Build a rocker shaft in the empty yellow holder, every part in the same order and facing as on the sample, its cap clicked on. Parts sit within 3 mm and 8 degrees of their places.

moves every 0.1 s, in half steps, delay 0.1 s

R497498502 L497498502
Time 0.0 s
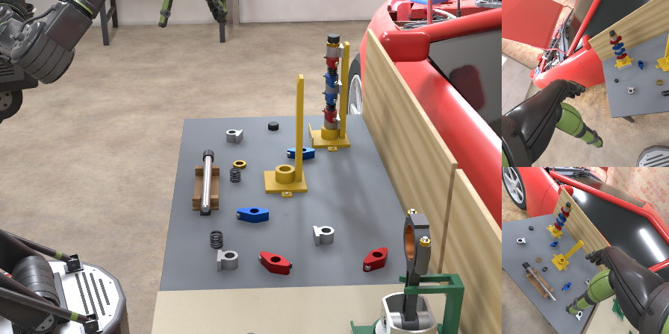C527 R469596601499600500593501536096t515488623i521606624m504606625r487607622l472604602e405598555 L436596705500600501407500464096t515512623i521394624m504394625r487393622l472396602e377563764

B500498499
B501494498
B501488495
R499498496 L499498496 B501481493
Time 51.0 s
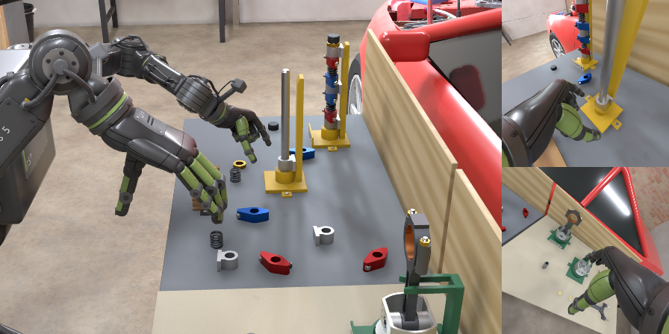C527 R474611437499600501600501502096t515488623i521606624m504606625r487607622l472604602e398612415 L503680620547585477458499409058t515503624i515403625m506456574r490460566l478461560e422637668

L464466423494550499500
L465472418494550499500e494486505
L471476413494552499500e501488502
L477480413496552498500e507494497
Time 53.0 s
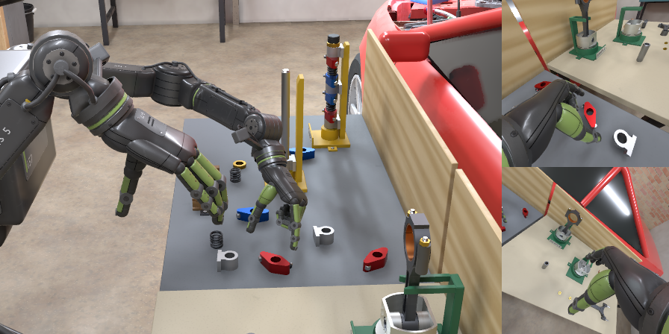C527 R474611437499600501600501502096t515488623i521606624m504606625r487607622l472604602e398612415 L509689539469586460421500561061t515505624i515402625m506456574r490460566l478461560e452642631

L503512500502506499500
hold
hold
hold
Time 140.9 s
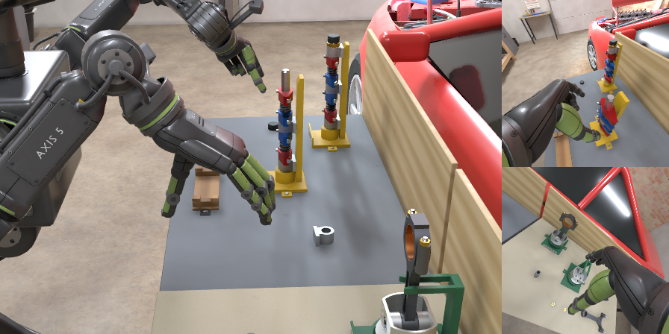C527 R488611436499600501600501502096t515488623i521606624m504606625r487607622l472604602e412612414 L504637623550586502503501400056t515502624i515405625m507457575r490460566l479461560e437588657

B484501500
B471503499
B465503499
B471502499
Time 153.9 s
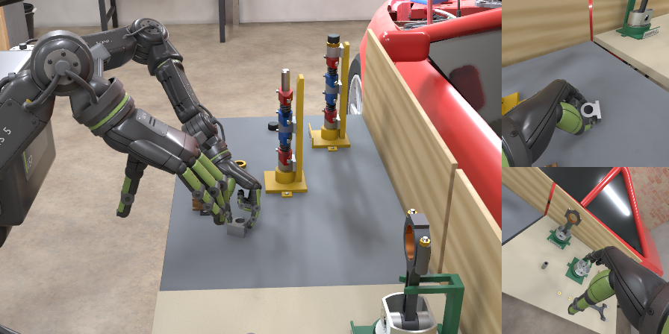C527 R474611436499600501600501502096t515488623i521606624m504606625r487607622l472604602e398612414 L492700572493587451401500514015t515475625i515433625m506456567r490460560l479460554e436625658

L498470501498496501500
L498452507500484503500
L496438514499472506500m500499498r500499498l500499498
L493422523499462508500
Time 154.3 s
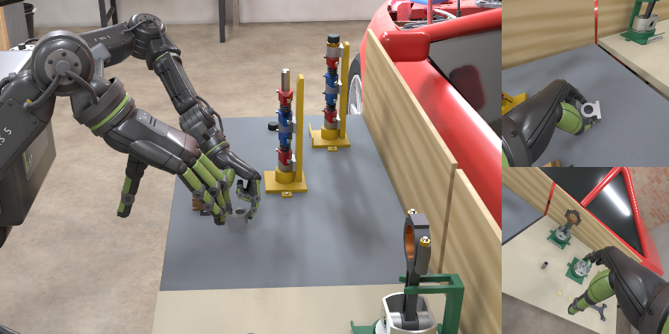C527 R474611436499600501600501502096t515488623i521606624m504606625r487607622l472604602e398612414 L492693572496587450400498506015t515475624i515433625m506456564r490459557l478459552e435622659

L495412535500456513500e477450516
L495408542502452516500e482444507
L495410545504450515500e483442504
L495414548504450512500
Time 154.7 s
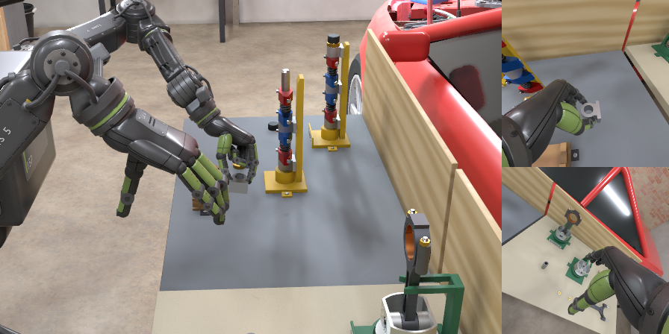C527 R474611436499600501600501502096t515488623i521606624m504606625r487607622l472604602e398612414 L492674580504587451404489473016t515475624i515433625m506455563r490458556l478458551e430613663

L497418551506450511500
L500422551507450509500
L502426550509448505500
L500430548510448502500e501452482
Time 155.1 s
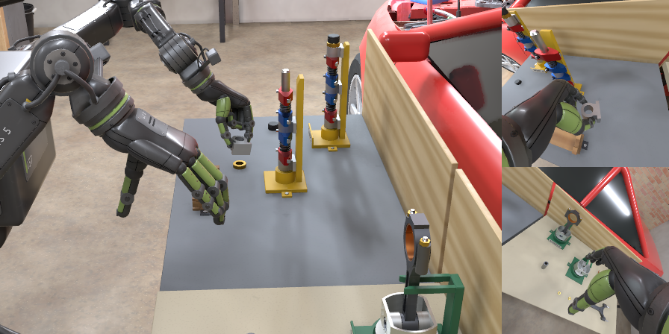C527 R474611436499600501600501502096t515488623i521606624m504606625r487607622l472604602e398612414 L492658591516590459422486439015t515475624i515433625m506455563r490458556l478458551e427603663

L503432546508448501500e502452478
L506436546509448498500e506458475
L508440545509448495500e509462473
L509442544509448495500
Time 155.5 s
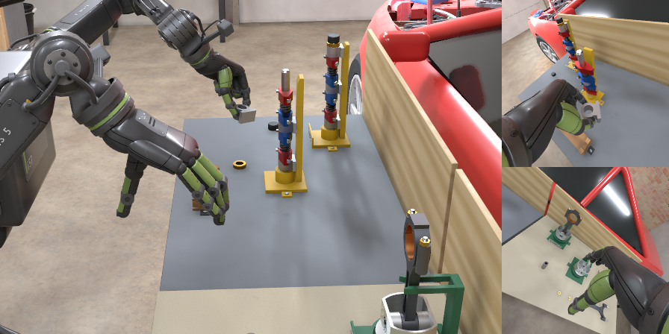C527 R474611436499600501600501502096t515488623i521606624m504606625r487607622l472604602e398612414 L493644601530592473451491413015t515475624i515433625m506455563r490458556l478458551e427594659

L511446542508448494500
L514450540507448492500
L518456539507450489500e515472465
L523458538507450489500e512460457
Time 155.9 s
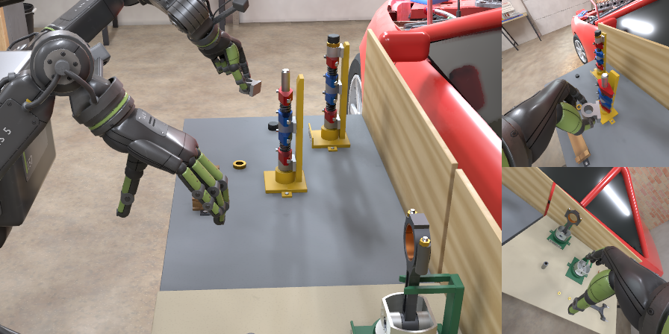C527 R474611436499600501600501502096t515488623i521606624m504606625r487607622l472604602e398612414 L497633611541591492487497401015t515475624i515433625m506455563r490458556l478458551e429588653

L526460536504450489500e514462453
L529468530502456490500e515468452
L531478526502462493500e517476453
L528484519502474496500e516486462
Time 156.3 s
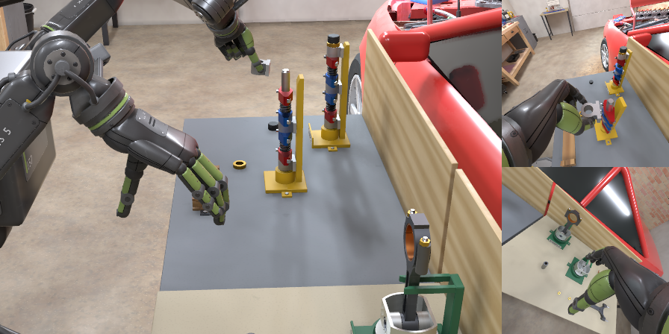C527 R474611436499600501600501502096t515488623i521606624m504606625r487607622l472604602e398612414 L503625618548587511522500402015t515475624i515433625m506455563r490458556l478458551e432580643

L519490511500486497500
L506496508500494500500
hold
hold
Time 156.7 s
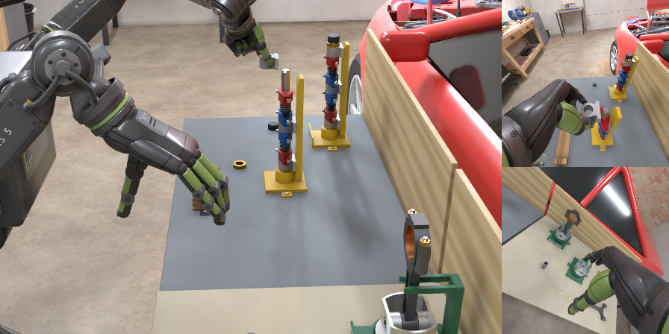C527 R474611436499600501600501502096t515488623i521606624m504606625r487607622l472604602e398612414 L507623620547587516532500405015t515475624i515433625m506455563r490458556l478458551e435579638

L498498501
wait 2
L509498505500500497500
L522498511
L535498515500502497500
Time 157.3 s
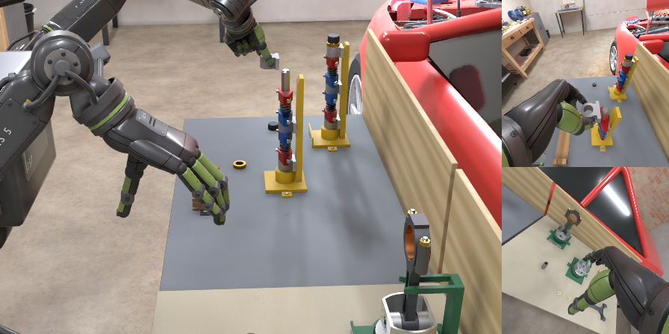C527 R474611436499600501600501502096t515488623i521606624m504606625r487607622l472604602e398612414 L508623621548586516532500405015t515475624i515433625m506455563r490458556l478458551e435579637

L542500517501502494500
L535508515501502494500
L522514511
L508518507t503483495r499499500
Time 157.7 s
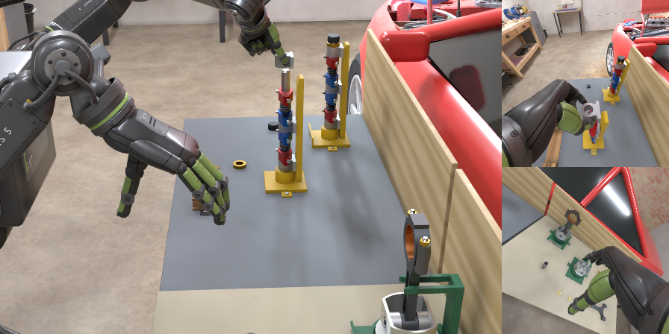C527 R475611436499600501600501502096t515488623i521606624m504606625r487607622l472604602e398612414 L516624623550585516531500405015t515475624i515433625m506455563r490458556l478458551e438581636

L500518503500500497500
L497520502
L497526502e503504500
L498536501
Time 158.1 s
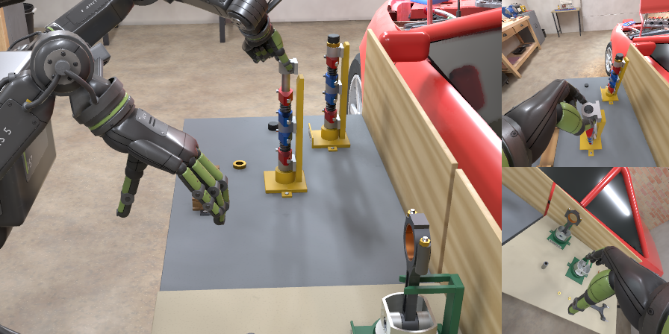C527 R474611436499600501600501502096t515488623i521606624m504606625r487607622l472604602e398612414 L518629624551584516530500405016t516475624i515433625m506455563r490457556l478458551e439583636

L498540501
L497536502
L497524502t501487497i502513497
L498514501t500496499i501505499
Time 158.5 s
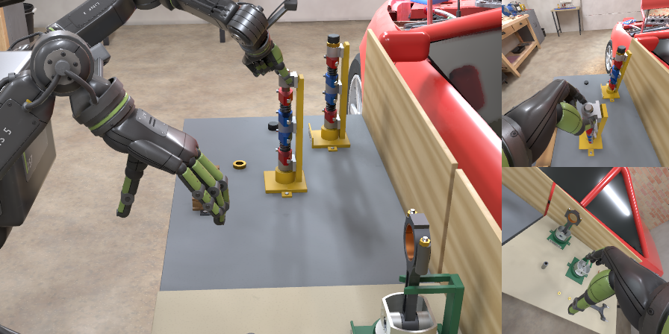C527 R474611436499600501600501502096t515488623i521606624m504606625r487607622l472604602e398612414 L518637624551584516530500405016t516475624i515433625m506455563r489457556l478458551e441586637

L498506501t500501500i500499500
Lt500503500i500497500
Lt500505500i500495500
Lt500508500i500491500m500501505r500500503l500502504
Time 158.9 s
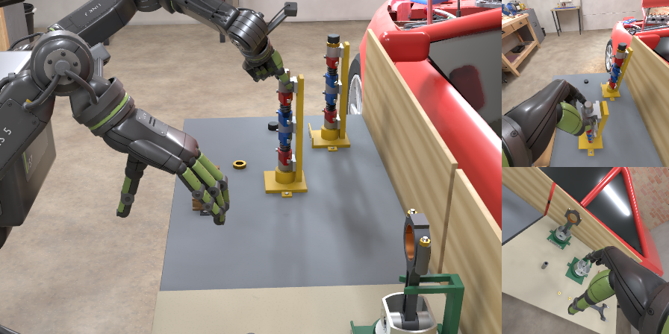C527 R474611436499600501600501502096t515488623i521606624m504606625r487607622l472604602e398612414 L518639624551584516530500405019t516477624i515431626m506455563r489457556l478458551e441587637

Lt499505500i500494500m500502507r500501504l500501503
Lm500502508r500502507l501502506
L496498501t499500500m500500506r500501504l501500503
L486492498m500499504r500499504l500500503
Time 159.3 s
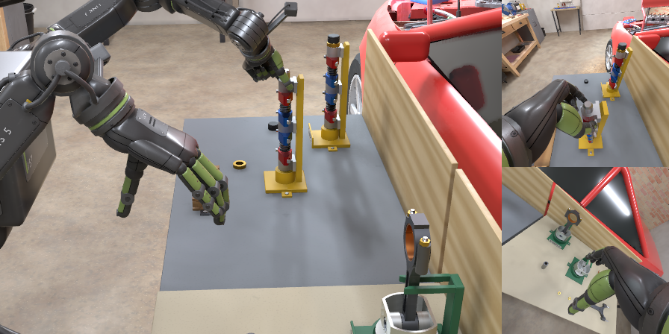C527 R474611436499600501600501502096t515488623i521606624m504606625r487607622l472604602e398612414 L518639624551584516530500405027t516483624i515424626m506457570r490459560l478460554e441587637

L476482496500502500500r500500502l500500502
L462480497500506503500r500500502
L451486503499512506500t500503500i500497500m500500501
L448516521500522510500r500500501l501500501e462496548
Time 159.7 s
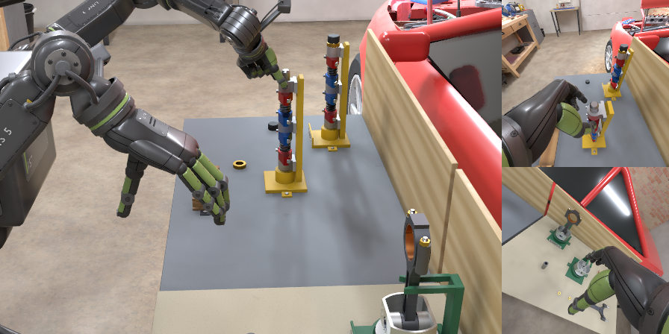C527 R474611436499600501600501502096t515488623i521606624m504606625r487607622l472604602e398612414 L513637623551585515528500404028t515483624i515424626m506456573r490459564l478460558e439585640

L451548542498528514500r500501501e458512562
L457570552498528514500e458532569
L463580556497526512500r500501501l500501501e462562577
L467584555498526510500e458582579
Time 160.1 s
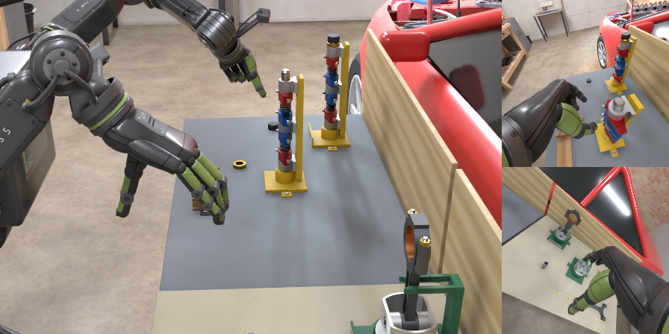C527 R474611436499600501600501502096t515488623i521606624m504606625r487607622l472604602e398612414 L503645630545589506510501401032t515485624i515421626m506457574r490459565l479460559e430588652

L468584553498526507500e452586574
L467586552497528502500e440586569
L469588548498528497500e431582561
L469592545498530491500
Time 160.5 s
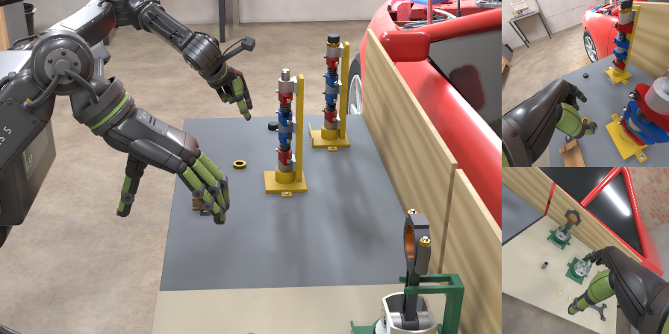C527 R474611436499600501600501502096t515488623i521606624m504606625r487607622l472604602e398612414 L496664640540592495490499401032t515486624i515421626m506457574r490460566l478461560e419606668

L470590537497530490500
L472580522497528487500e430554531
L475568510498524488500
L480548501499516493500
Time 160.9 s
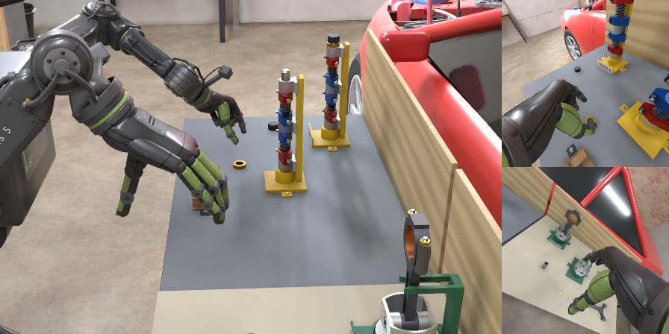C527 R474611437499600501600501502096t515488623i521606624m504606625r487607622l472604602e399612414 L490684647544588484468499405032t515486624i515421626m506457574r490460566l478461560e404620677

L488528494499508496500
L495514494500504497500
hold
hold
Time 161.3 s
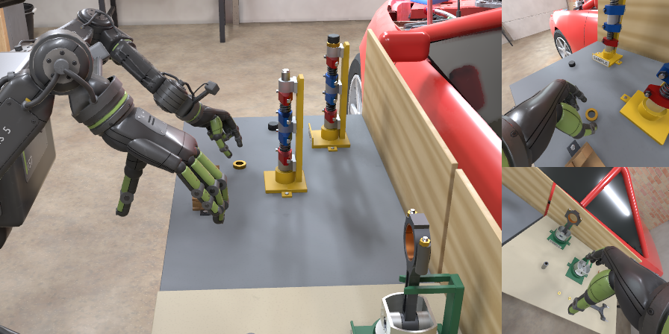C527 R474611436499600501600500502096t515488623i521606624m504606625r487607622l472604602e399612414 L487691647546587480460500408032t515486624i515421626m506457574r490460566l478461560e400623678

L498498501
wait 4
L502498499
hold
L501500502
hold
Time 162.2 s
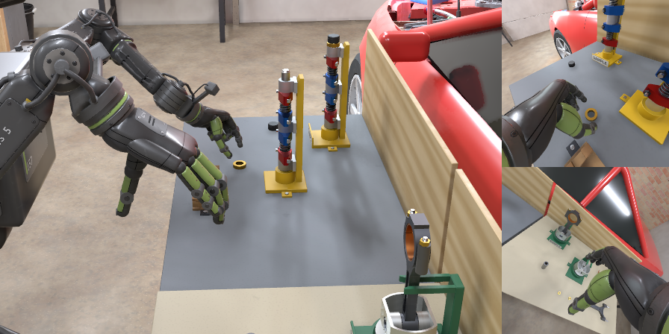C527 R474611436499600501600501502096t515488623i521606624m504606625r487607622l472604602e399612414 L488691646546587480460500408032t515486624i515421626m506457574r490460566l478461560e400623678

hold
hold
L504510502
L508522504t500495500i500505500
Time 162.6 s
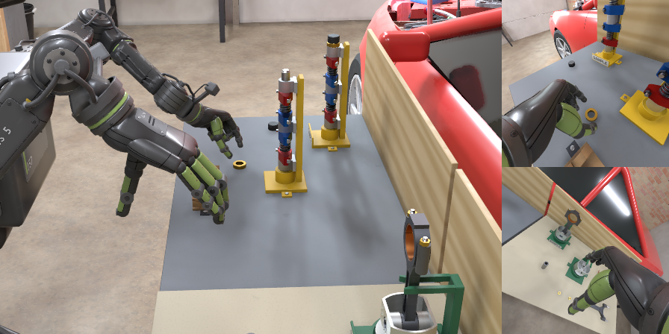C527 R474611436499600501600501502096t515488623i521606624m504606625r487607622l472604602e399613414 L488692647546587480460500408032t515486624i515421626m506457574r490460566l478461560e400623678

L512536506
Re500498500 L513542507t500495500i500506500e516518495
L508538504t500496500i500507500
L500526503500500500500t500496500i500506500
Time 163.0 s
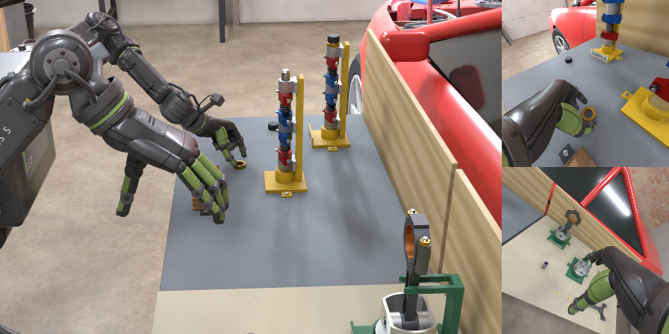C527 R474611436499600501600501502096t515488623i521606624m504606625r487607622l472604602e399612414 L490700648546587480460500408025t515481624i515427626m506457574r490460566l478461560e404625677

L498512501t500496500i500507500
Lt500496500i500507500
Lt499495500i500507500
Lt499499500i500504499
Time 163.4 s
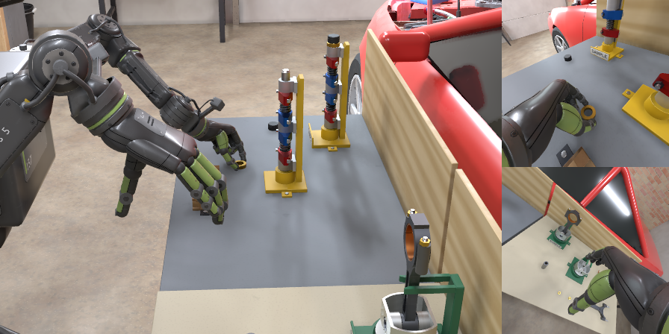C527 R474611436500600501600500502096t515488623i521606624m504606625r487607622l472604602e399612414 L491702648546586480460500408019t516478625i515432626m506457574r490460566l478461560e405626677

Lt500492498i501509497m500500499r500500499l501499499
Lt500486496i502515495m500500497r500500497l501499497
L499504498t500481495i502518494
L500490500m500500497r500500497l501500497
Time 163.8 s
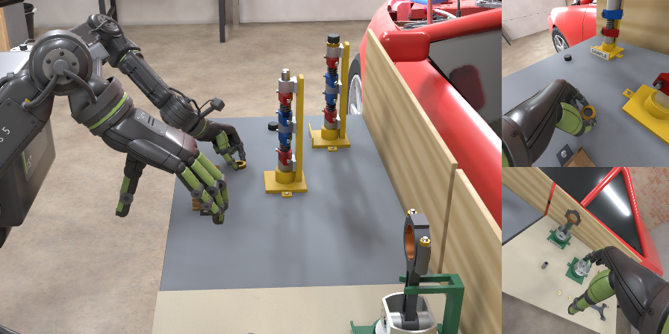C527 R474611436499600501600500502096t515488623i521606624m504606625r487607622l472604602e399612414 L490702648546586480460500408017t516477624i516435625m506456572r490460564l479460558e405627677

L500474500m500500497r500500497l501500498
L504442499499502498500t500485497i502514496m500500497l501500498
L505416496t500491498i501509498m500500497r500500497l500500498
L509402493496502498500t500492499i501507499m500500497l500500498
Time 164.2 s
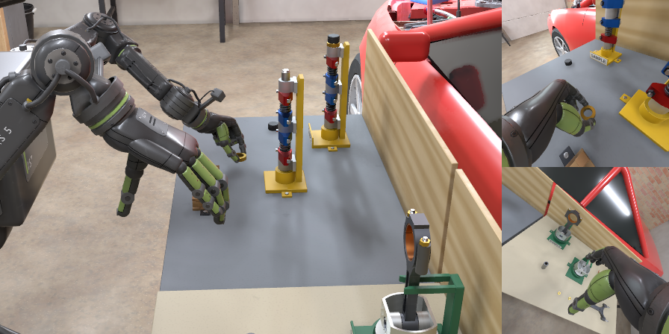C527 R474611437499600501600501502096t515488623i521606624m504606625r487607622l472604602e399612414 L491694647546586479459500409017t515477624i515435625m507456569r490460561l479460555e402625677

L516400488t500490498i501509498m500500497r500499497l500500498
L520400484498502497500t501489498i502512497m500500497l500499498
L521400481498502497500t501487497i502514496m500500497r500499498e507474497
L521400478t501485496i503515495m500499498r500499498l500499499e515468496
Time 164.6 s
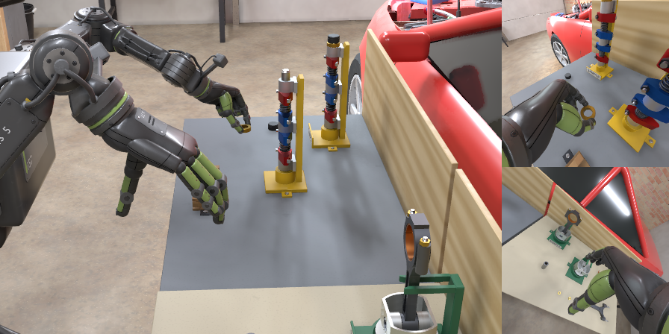C527 R474611436499600501600501502096t515488623i521606624m504606625r487607622l472604602e399612414 L495672644547585477458498409017t515477624i515434626m507456565r490459558l478460552e400622678

L520400477499504498500t501483496i503517495m500499498l500499499
L518402475t501482496r500499499
L518400475501504502500r500498499l500499499
L520400474502504503500
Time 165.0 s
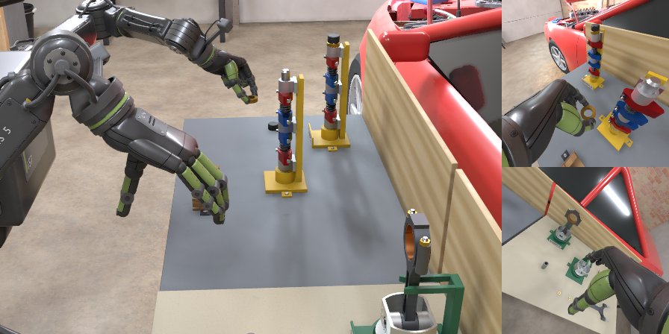C527 R474611436499600501600501502096t515488623i521606624m504606625r487607622l472604602e398612414 L499651639547585475456498410017t516477624i516435626m507455563r490458556l478459551e404616677

L523404471502504503500
L529412469502504503500e541454475
L532422469504504502500e540450470
L530446476
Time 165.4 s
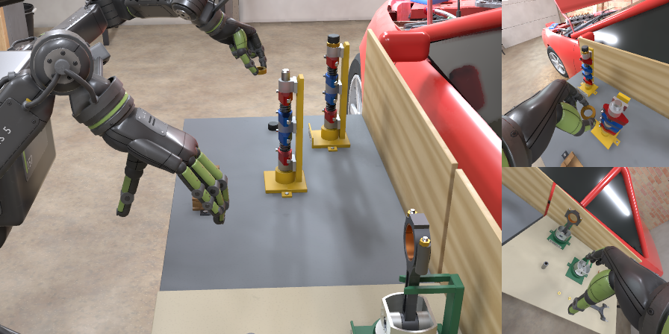C527 R474611436499600501600501502096t515488623i521606624m504606625r487607622l472604602e398612414 L505631633544586476453499411017t516476624i515435626m507455563r490457556l478458551e412607672

L523472484500502500500
L511488494
hold
L498498501
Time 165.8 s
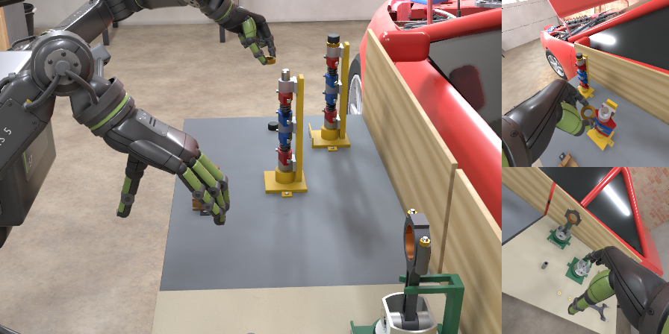C527 R474611436499600501600501502096t515488623i521606624m504606625r487607622l472604602e398612414 L509626630544587476452499412017t516476624i515435626m507455563r490457556l478458551e418602668

L498498501
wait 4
L497498502
hold
hold
hold
L509498495
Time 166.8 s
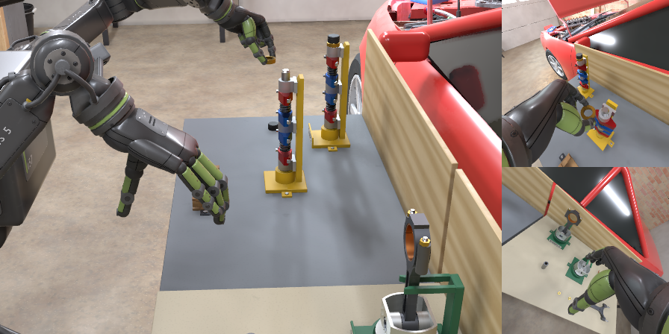C527 R474611436499600501600501502096t515488623i521606624m504606625r487607622l472604602e398612414 L509626630544587476452500412017t516476624i515435626m507455563r490457556l478458551e418602668

L521498488502500499500
L535498480502502499500
L541500478t501488497i501512496
L532508482t501493499i501508498
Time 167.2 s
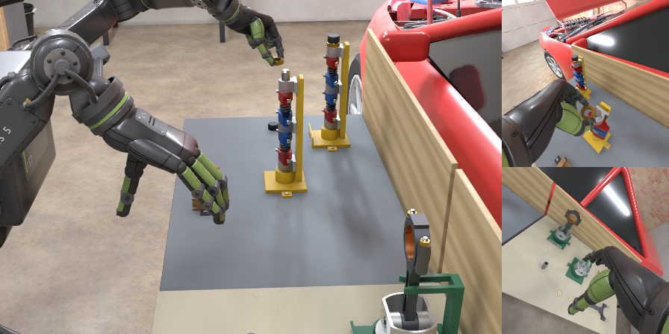C527 R474611436499600501600501502096t515488623i521606624m504606625r487607622l472604602e398612414 L514625627544587476452500412017t516476624i515434626m507455563r490457556l478458551e422601665

L517518492i501508498
L504524499502500499500
L497526502m500500501l501500501
L497524502
